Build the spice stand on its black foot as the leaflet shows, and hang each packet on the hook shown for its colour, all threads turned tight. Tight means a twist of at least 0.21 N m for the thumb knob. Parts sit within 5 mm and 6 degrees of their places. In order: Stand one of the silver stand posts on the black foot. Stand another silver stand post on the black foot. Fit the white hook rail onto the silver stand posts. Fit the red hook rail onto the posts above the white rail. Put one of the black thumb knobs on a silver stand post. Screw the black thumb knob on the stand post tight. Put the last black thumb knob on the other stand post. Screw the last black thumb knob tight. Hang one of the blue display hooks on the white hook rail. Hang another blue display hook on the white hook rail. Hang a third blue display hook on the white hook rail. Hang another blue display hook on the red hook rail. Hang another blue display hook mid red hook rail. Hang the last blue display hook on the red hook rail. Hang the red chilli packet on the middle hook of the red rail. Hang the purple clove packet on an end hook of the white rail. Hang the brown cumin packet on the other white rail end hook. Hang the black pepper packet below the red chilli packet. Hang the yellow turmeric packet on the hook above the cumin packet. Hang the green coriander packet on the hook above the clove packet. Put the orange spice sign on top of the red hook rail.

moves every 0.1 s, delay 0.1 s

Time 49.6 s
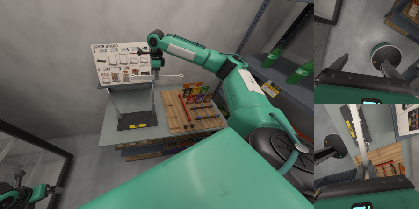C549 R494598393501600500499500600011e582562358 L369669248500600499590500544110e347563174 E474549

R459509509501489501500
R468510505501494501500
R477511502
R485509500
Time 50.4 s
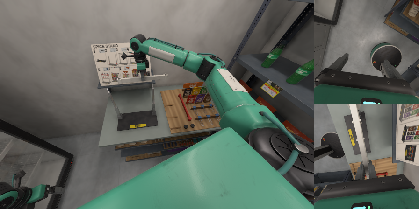C549 R475604397501600500485500599011e560564362 L369669248500600500590500544110e347563173 E474549

hold
hold
R502499501
hold
R502499501
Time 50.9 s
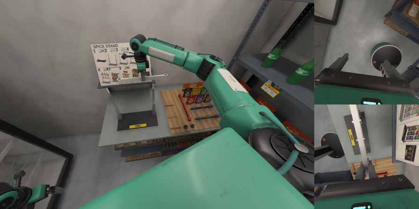C549 R475604397501600500485500599011e560564362 L369669248500600500590500544110e347563173 E474549

R502499500
hold
hold
R495499496
R486499493501500500500
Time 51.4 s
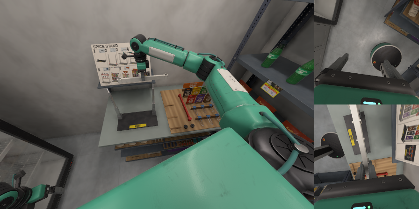C549 R474604397500600500485500599011e559564362 L369669248500600500590500544110e347563173 E474549

R475500488
R468500485
R465500484
R467500485501499501500e469498499
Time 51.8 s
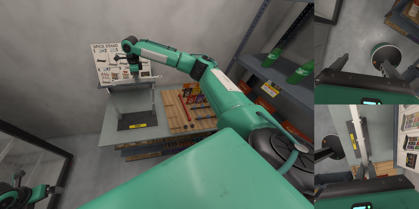C549 R463604392501600500485500599011e552565362 L369669248500600500590500544110e347563173 E474549

R476506489e479501498
R487512493e487505498
R496518497e492508499
R500520499
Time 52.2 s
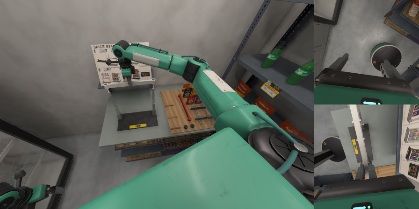C549 R454609389500600501484499599011e544566361 L369670248500600500590500544110e348563174 E474549

R502519499
R502515499
R502508499
R502502499
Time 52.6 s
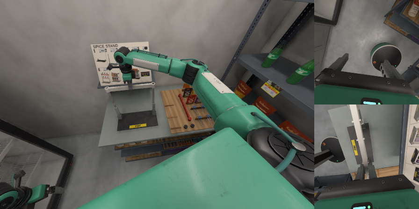C549 R454616388500600501484499599011e544569361 L369669248500600500590500544110e348563173 E474549

hold
hold
R501499500500501500500
R501501500
R501503500
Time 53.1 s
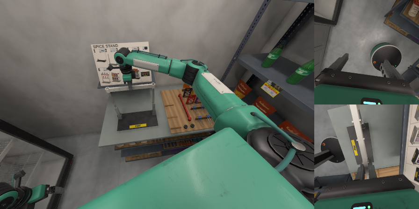C549 R454616389500600501485499599011e543570361 L369669248500600500590500544110e348563173 E474549

R502504499
R502504499
R502504499
R502504499
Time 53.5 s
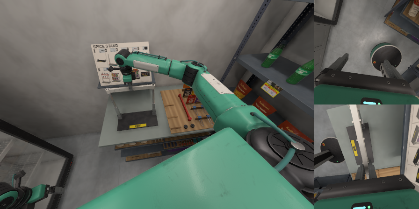C549 R454618389500600501485499599011e544570361 L369669248500600500590500544110e348563173 E474549

R502502499500500499500
hold
hold
hold
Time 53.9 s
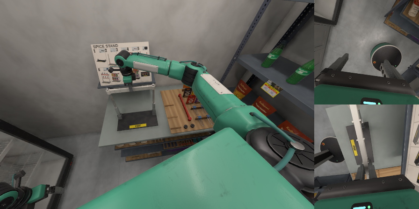C549 R454620389501600501485499599011e543571360 L369669248500600500590500544110e348563173 E474549

R501508499
R501518499
R502528499
R502531500500500501500
R502534499
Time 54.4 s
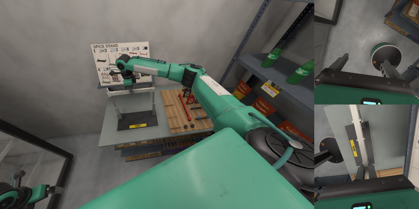C549 R454626389501600501485499599011e543574360 L369669248500600500590500544110e348563173 E474549

R501534499
R501534499e495514496
R501534499e495512496
R501532500
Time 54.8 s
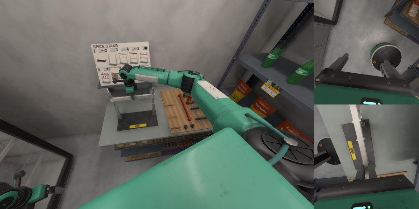C549 R454641389501600501485499599011e543582358 L369669248500600500590500544110e347563173 E474549

R502530499
R502521499500500501500
R502512499
R501506500
